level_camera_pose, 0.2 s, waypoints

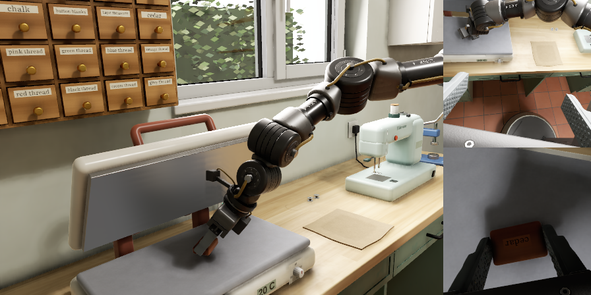R -55 393 740, -58 79 21, 35 0 94, 59. L 345 -61 430, -27 66 70, 92 -3 38, 110. Camera 521, -1 23 97, 100 5 0
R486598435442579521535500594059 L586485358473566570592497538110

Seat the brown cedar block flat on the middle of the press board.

R486598435442579522535500594049
